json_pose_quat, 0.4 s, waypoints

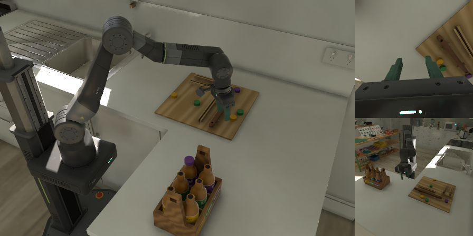R 610 267 1084, 11 11 -99, -70 71 0, 52. Camera 827 -724 1924, -29 70 -65, 92 39 0
{"arm": {"position": [0.610, 0.267, 1.084], "rotation": [0.070, -0.378, 0.923, 0.030], "gripper": 0.052}}

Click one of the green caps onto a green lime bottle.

{"arm": {"position": [0.627, 0.399, 1.025], "rotation": [0.083, -0.348, 0.933, 0.033]}}
